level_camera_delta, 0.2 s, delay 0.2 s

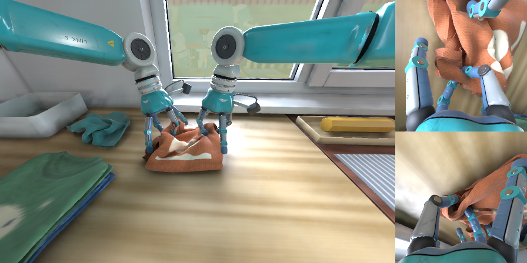R 41 238 337, -14 99 -3, -97 -14 -20, 19, tips 0 -16 123, 95 0 110, 0 16 123, -94 0 111. L -80 242 329, 29 94 -19, 80 -34 -50, 5, tips 0 11 121, 77 0 122, 0 -8 119, -76 0 122. Base. Head 0 35. Camera 267, 0 58 82, 100 0 0

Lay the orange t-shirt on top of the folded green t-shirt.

R505501501500500500515t500496500i501500499m500511501r497500497 L500500500500500500495t500483489i500500500m500519486r500500500 B500500500 E500501
